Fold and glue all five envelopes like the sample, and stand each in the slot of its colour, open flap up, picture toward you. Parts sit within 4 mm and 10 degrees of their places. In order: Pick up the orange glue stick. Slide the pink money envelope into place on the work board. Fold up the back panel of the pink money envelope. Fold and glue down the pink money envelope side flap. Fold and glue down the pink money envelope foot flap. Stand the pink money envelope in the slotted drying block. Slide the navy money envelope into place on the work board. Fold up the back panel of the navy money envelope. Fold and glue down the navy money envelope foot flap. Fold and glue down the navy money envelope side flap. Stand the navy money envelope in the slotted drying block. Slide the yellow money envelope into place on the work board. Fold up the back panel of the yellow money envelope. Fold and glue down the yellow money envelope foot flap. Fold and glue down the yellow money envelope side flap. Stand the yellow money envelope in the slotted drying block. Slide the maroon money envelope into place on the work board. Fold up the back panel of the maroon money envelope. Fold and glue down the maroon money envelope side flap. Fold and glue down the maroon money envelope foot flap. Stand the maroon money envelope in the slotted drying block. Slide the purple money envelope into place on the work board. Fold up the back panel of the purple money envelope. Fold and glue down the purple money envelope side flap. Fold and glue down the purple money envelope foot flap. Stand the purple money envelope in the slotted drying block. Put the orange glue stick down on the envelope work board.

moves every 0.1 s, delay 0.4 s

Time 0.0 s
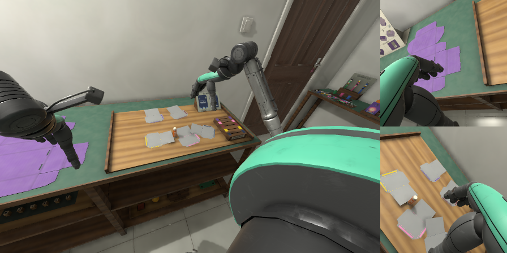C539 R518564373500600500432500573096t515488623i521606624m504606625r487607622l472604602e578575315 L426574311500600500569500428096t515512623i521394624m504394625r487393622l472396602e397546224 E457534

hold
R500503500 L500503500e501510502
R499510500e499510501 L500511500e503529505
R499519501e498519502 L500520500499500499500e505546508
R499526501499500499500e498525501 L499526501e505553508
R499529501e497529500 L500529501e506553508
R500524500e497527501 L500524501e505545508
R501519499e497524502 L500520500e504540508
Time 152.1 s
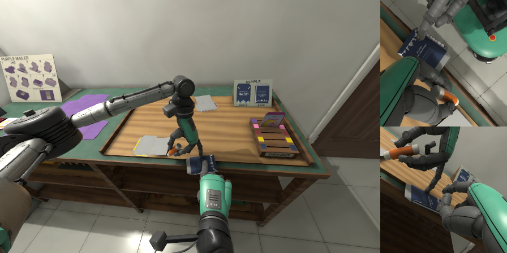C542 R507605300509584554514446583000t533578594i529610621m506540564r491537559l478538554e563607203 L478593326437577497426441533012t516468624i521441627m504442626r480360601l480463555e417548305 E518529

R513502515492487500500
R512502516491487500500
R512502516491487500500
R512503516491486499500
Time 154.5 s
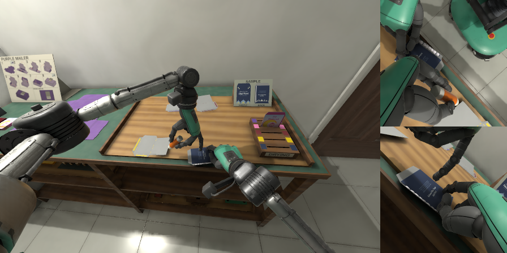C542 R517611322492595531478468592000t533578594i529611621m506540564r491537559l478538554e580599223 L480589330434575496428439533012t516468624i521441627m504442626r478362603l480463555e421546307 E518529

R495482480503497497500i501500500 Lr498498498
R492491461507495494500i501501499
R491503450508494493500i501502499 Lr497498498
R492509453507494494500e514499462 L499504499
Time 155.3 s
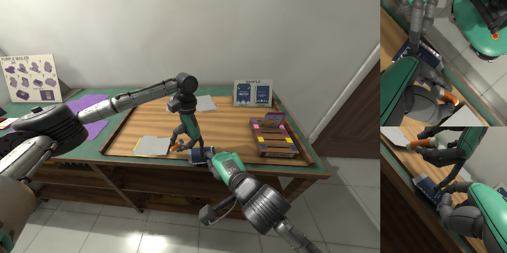C542 R515606309497593538470463588000t533578594i529609621m506540564r491537559l478538554e583599216 L480593330437577497426441533012t516468624i521441627m504442626r480363604l480463555e420547307 E518529

R500500501
hold
hold
hold
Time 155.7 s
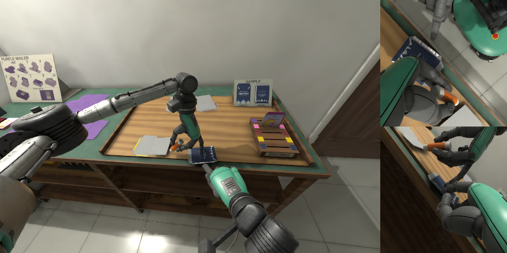C542 R514608302499591541466461586000t533578594i529610621m506540564r491537559l478538554e586598209 L480593330437577497426441533012t516468624i521441627m504442626r480363604l480463555e420547306 E518529

R499505502
R498509503
R499511505
R500509507
R500505507
R500501506
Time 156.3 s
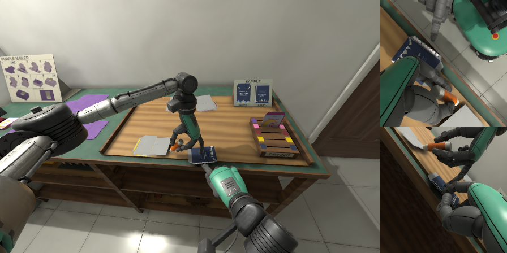C542 R513609302499591541466461585000t533578594i529610621m506540564r491537559l478538554e585599210 L480593330437577497426441533012t516468624i521441627m504442626r480363604l480463555e420547307 E518529

R500497505
R500496505
R500495505
R500496505
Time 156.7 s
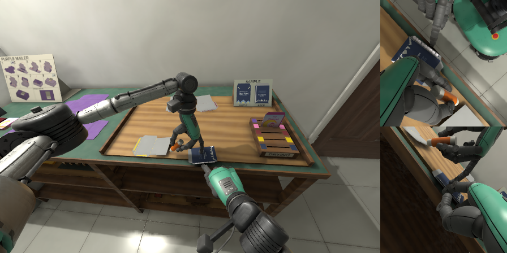C542 R513612304499591541466461586000t533578594i529610621m506540564r491537559l478538554e585599210 L480593330437577497426441533012t516468624i521441627m504442626r480363603l480463555e420547307 E518529

R500497506
R500498507
R499500507
R499501506
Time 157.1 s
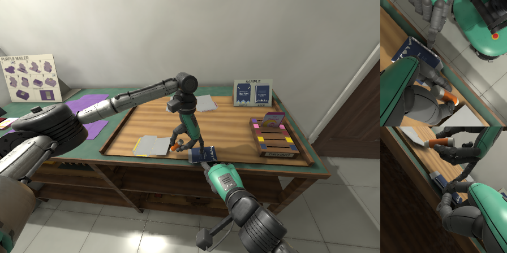C542 R513611306499591541466461586000t533578594i529610621m506540564r491537559l478538554e584599212 L480593330437577497426441533012t516468624i521441627m504442626r480363603l480463555e420547307 E518529

R500503504
R500505503
R500506502
R500506501
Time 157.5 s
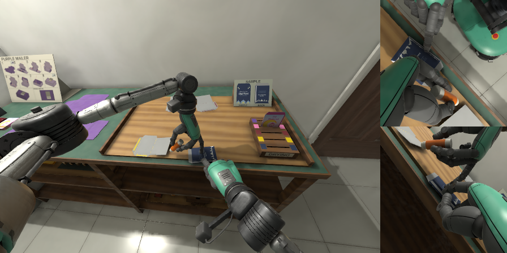C542 R513610309499591541466461586000t533578594i529610621m506540564r491537559l478538554e583599214 L480593330437577497426441533012t516468624i521441627m504442626r480363603l480463555e420547307 E518529

hold
Ri500499500
hold
Ri500498501
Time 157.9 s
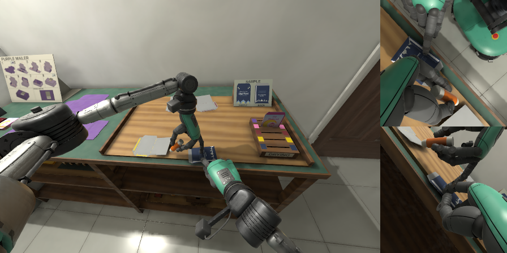C542 R513612310499591541466461585000t533578594i529611621m506540564r491537559l478538554e583600215 L480593330437577497426441533012t516468624i521441627m504442626r479362603l480463555e420547307 E518529

Ri500497501
hold
hold
Ri500497501 L499504500
Ri500497502
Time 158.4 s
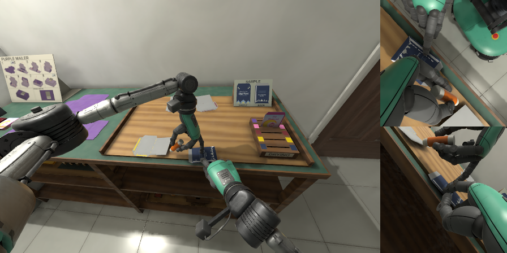C542 R513612310499591541466461585000t533578594i529612620m506540564r491537559l478538554e583600214 L480593330437577497426441533012t516468624i521441627m504442626r479362603l480463555e420547307 E518529

R500503500i500496502
R500504500
hold
Ri501495502
R500497501
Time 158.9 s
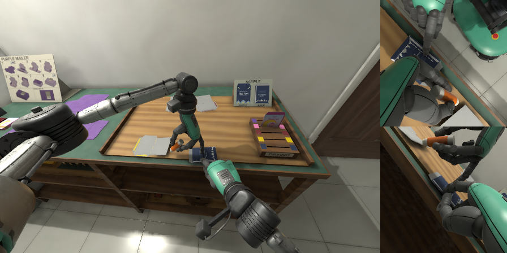C542 R513612310499591542466461585000t533578594i528611621m506540564r491537559l478538554e583600214 L480593330437577497426441533012t516468624i521441627m504442626r479361602l480463555e420547307 E518529

R499488501
R505487505496498503500
R513492510493495509500i500500499
R519498514491494514500i500502499
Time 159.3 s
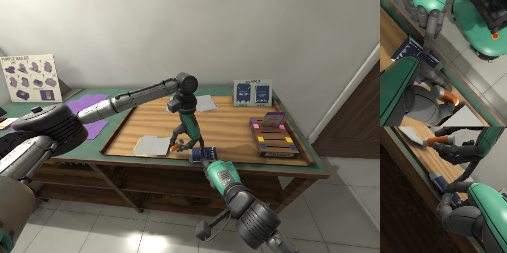C542 R513613310499591542466460585000t533578594i528612621m506540564r491537559l478538554e583600214 L480593330437577497426441533012t516468624i521441627m504442626r479361602l480463555e420547307 E518529

R519499515491493515500i500503499
R515501517491493515500
R510502520490494515500
R507503522490494515500
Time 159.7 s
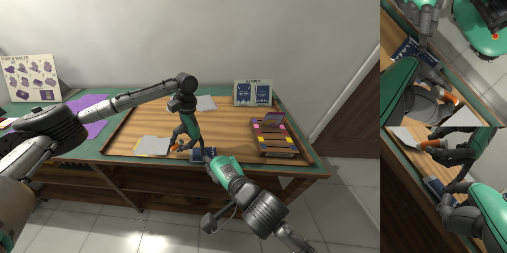C542 R515609312492593537465463586000t533578594i529607623m506540564r491537559l478538554e586598216 L480593330437577497426441533012t516468624i521441627m504442626r479360601l480463555e420547307 E518529

R507504522491493515500
R505508516494495511500
R502512507
R499511500499500501500 L499498500
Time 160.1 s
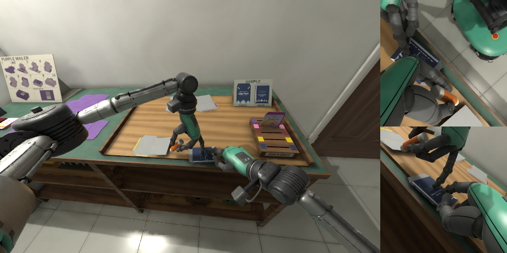C542 R520609318469592523465467588000t533578594i529610622m506540564r491537559l478538554e594591221 L480593330437577497426441533012t516468624i521441627m504442626r479361601l480463555e420547307 E518529

L499490500
Ri499499500 L500488498
Rr499501499 L501491495
R499504493i499498500 L501496493
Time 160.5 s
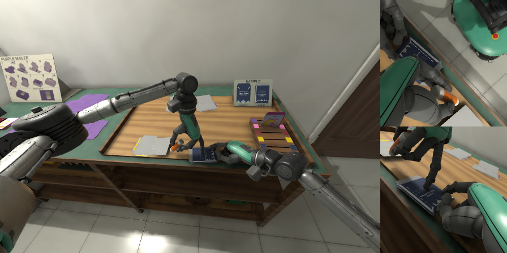C542 R521612324454588512463469588000t533578594i529610622m506540564r491537559l478538554e596588226 L480593330437577497426441533012t516468624i521441627m504442626r479360601l480463555e420547306 E518529

R498503485i499497501 L501497493
R497503479 L501497492
R497503478e507498485 L501497492
R498503483i499496502 L500503495
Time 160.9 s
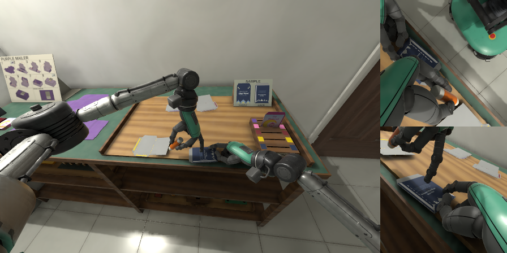C542 R521612324454588512464469588000t533578594i529612621m506540564r490537559l478538554e596588226 L480589329435576497428439533012t516468624i521441627m504442626r477361602l480463555e420546307 E518529

L500510498
R499503497i499495502r500499500 L500514500
L500514500
R499497498i499495502 L500509500
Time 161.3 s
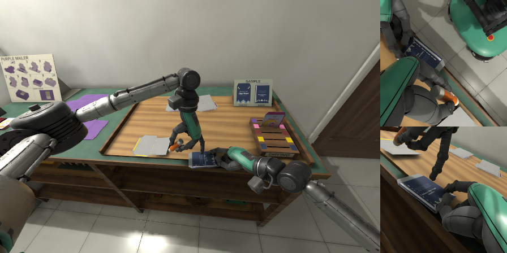C542 R520612318454588513464469588000t533578594i529612620m506540564r490538559l478538554e598588220 L480588326434575497428439533012t516468624i521441627m504442626r477361602l480463555e420546307 E518529

R498489498i499495502
R496483497500503499500 Lr498498498
R493481494503507497500i500501500
R491487491505511495500i501503499 Lr497498498
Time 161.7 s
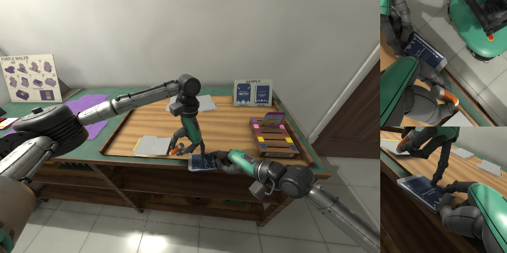C542 R520613316454588513464468588000t533578594i529611621m506540564r490538559l478538554e598588219 L481593325435576497428439533012t516468624i521441627m504442626r478362603l480463555e420548306 E518529

R490493489506513494500
R490498488506514494500
R490499489506514493500
R490500489506515493500
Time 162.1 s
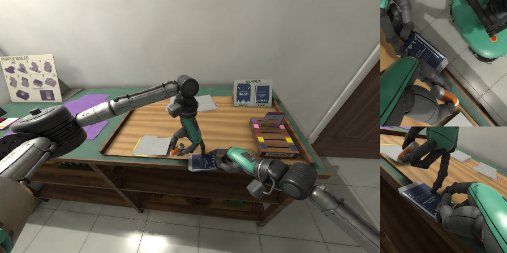C542 R519607314457589516467468589000t533578594i528607623m506540564r490537559l478538554e598589219 L481593326436577497426441533012t516468624i521441627m504442626r479362603l480463555e419548306 E518529

R490500489506515493500
R489500489506514493500e470515485
R490499490507514493500e470512487
R490500490507514493500e469511486
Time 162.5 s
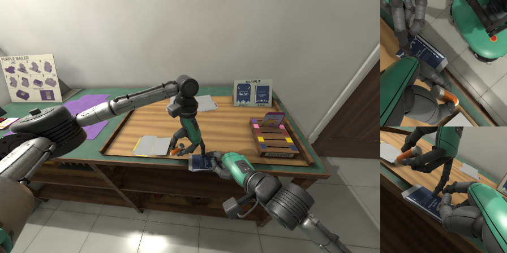C542 R515605310470590531482463591000t533578594i529610622m506540564r490537559l478538554e588597212 L481593326436577497426441533012t516468624i521441627m504442626r479362602l480463555e419548306 E518529

R490501490506515493500e468509487
R490501490506515493500e469507489
R490500490506514493500
R493500493505510495500
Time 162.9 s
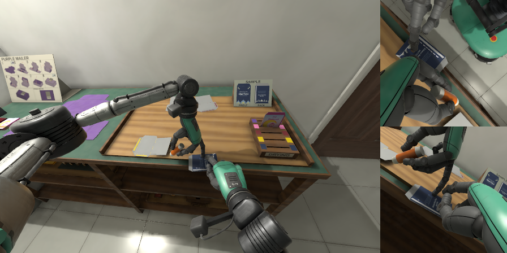C542 R512605306486589544498456590000t533578594i529610622m506540564r490537559l478538554e575603205 L481593326436577497426441533012t516468624i521441627m504442626r478362602l480463555e419548306 E518529

R497499497
R500500500 L500504500
hold
hold
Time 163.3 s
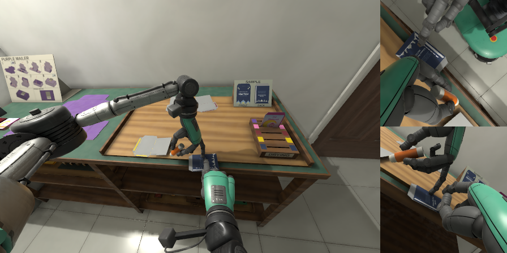C542 R508606301505585552512448584000t533578594i529610622m506540564r490537559l478538554e562607201 L481593326436577497426441533012t516468624i521441627m504442626r478361602l480463555e419548306 E518529

hold
Rt499500501
Rt499491511i499500500m500499506
Rt495463528i497498502m499503529r500501501l500500501
Rt490438530i495494503m500527553r500501503l500500502
Rt487429520i496495503m501559553r500502506l501500503
Rt487443504i498498501m501556532
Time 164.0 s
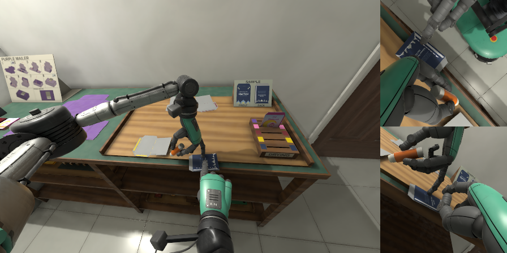C542 R507605300509584554514445583000t533578595i529610622m506540564r490537559l478538554e560607200 L481593326437577497426441533012t516468624i521441627m504442626r478361602l480463555e419548306 E518529

Rt491466497
Rt495483496m500519500l500500501
Rm500511499r500501501
Rt499502500i500499500m500499499r500501501l500501502
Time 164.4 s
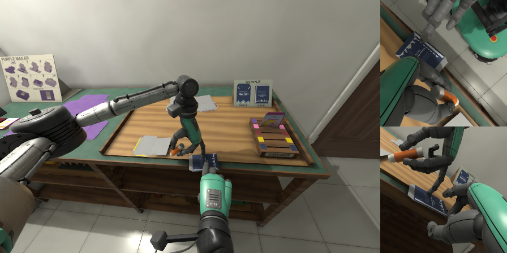C542 R507605300509584554514445583046t524523627i524605624m506562617r490538562l478538556e560607200 L481593326437577497426441533012t516468624i521441627m504442626r478361602l480463555e419548306 E518529

R497500501503501499500t499509501i500493501m500489499r500501501
R492499502508502498500t500512501i500488501m500488500
R489499502512502498500t500513500i500486500m500487500
R488499502513502498500t500512500i500488500m500487500
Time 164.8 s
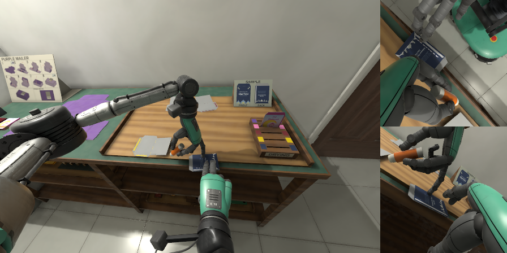C542 R507605300509584554514445583096t516489623i524606624m506604626r490539565l478538558e560607200 L481593326437577497426441533012t516468624i521441627m504442626r478361602l480463555e419548306 E518529

R489500502512502498500t500512500i500488500m500488500
R489501502512502498500t500514500i500486500m500488500
R488503502512502497500t500512500i500487500m500488500
R488505502513502497500t500510500i500488500m500489500
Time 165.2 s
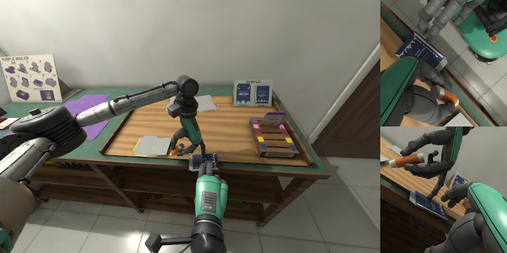C542 R505605301512578562514437576078t515501624i524594625m506591625r490540566l478539559e559607200 L481593326437577497426441533012t516468624i521441627m504442626r478361601l480463555e419548306 E518529

R489507503513502498500t500509500i500488500m500490500
R489509503512502498500t500509500i500495500m500496500
R494507508508502498500t500503500i500495500m500496500
R500503515t500504500i500497500
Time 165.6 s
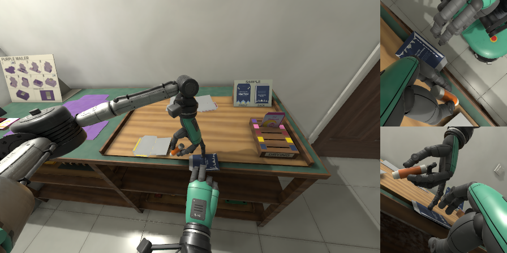C542 R500605302517565575514424563046t515516624i524578625m506576625r490540566l478539559e557607201 L481593326437577497426441533012t516468624i521441627m504442626r478361601l480463555e419548306 E518529

R504500520t500503499i499497500
R505500520t500501500i500499500m501500500
R505501517t500503500i500499500m500499500
R504500514t501510498i499495499m500495499r500500498l501501498
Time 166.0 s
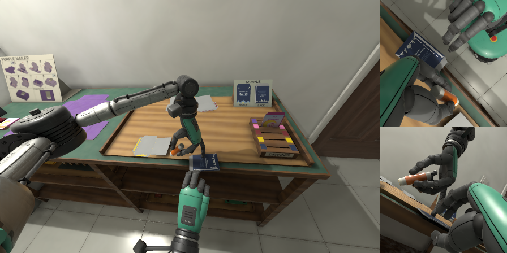C542 R496607304521550584513414549027t515526625i524568625m506567625r490540566l478539559e555608206 L481593326437577497426441533012t516468624i521441627m504442626r478360601l480463555e419548306 E518529

R503500510t500501500i499500500m500501500r500500501l501500500
R502500507i500501500m500501500r500500501
Rt499495501r500500501
hold
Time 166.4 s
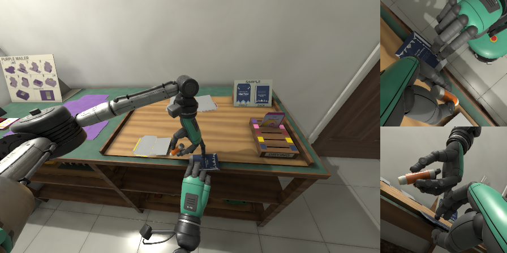C542 R498607312521550584513414549023t515527624i524565625m506565625r490540566l478539559e554607210 L481593326437577497426441533012t516468624i521441627m504442626r478360601l480463555e419548306 E518529

Rt500499500
hold
Rt500502500
Rt500505500i500496500m500496500
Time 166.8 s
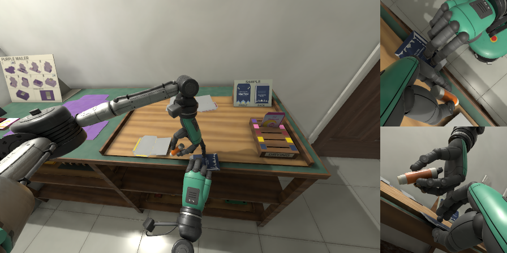C542 R498607315521550584513414549021t515529624i523565625m506565625r490540566l479539559e554607211 L481593326437577497426441533012t516468624i521441627m504442626r478359600l480463555e419548306 E518529

hold
Rt500505500i500496500m500496500
Rt500504500i500495500m500496500
Rt500499500m500496500
Ri500495500m500496500
Ri500495500m500496500
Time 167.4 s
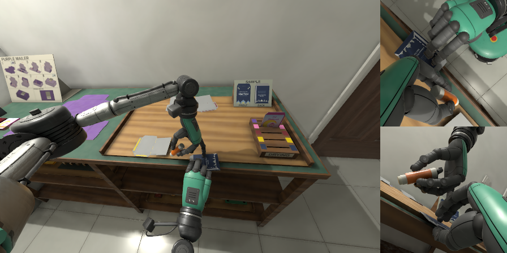C542 R498607315521550584513414549015t515532624i524562625m506562625r490540566l479539559e554607211 L481593326437577497426441533012t516468624i521441627m504442626r478359600l480463555e419548306 E518529

Ri500495500m500496500
Ri500495500m500496500
Ri500496500m500495500
Rt501508498i499497499m500498499
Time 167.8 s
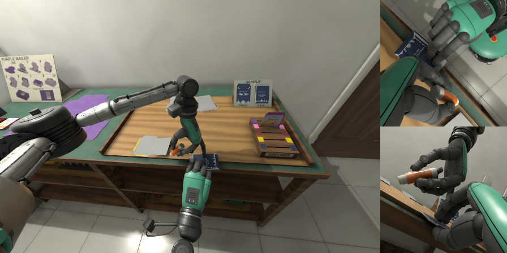C542 R498607315521550584513414549011t515532625i524557625m506557625r490540566l479539559e554607211 L481593326437577497426441533012t516468624i521441627m504442626r478359600l480463555e419548306 E518529

Rt500501500i500499500m501500500
Rt500504499i500498499m500499499
Rt502519494i497490496m499491496r500500498l500501499
Rt504534484i495482492m498484491r500500497l500500497
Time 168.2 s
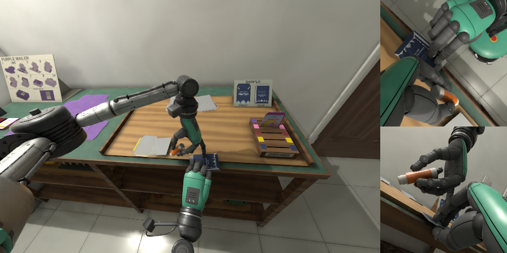C542 R498607315521550584513414549006t515532624i524551626m506552625r490540566l479539559e554607211 L481593326437577497426441533012t516468624i521441627m504442626r478359600l480463555e419548306 E518529

Rt506540478i494479489m498481488
R500501500500500500500r500500497l501500497 L500499500
Rm498480488r500500497e503500503 L500491500
R500501500t505537479m498480487l501501498 L498479501e503488503
R501498500r500500497l500500498 L494469502r500501501e497478502
